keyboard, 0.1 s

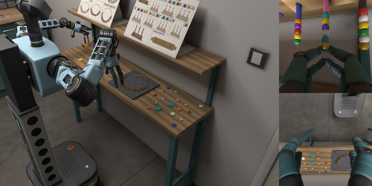R -137 636 1011, -1 100 0, -67 -1 74, 112, tips 19 -66 131, 19 66 131, -19 66 131, -19 -66 131. L -413 731 1887, 78 46 43, -48 0 88, 0, tips 18 4 129, 19 -2 127, -19 -4 131, -19 6 131. Base. Camera 1706, 0 58 81, 100 -1 0

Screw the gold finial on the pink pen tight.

L> d1 e3
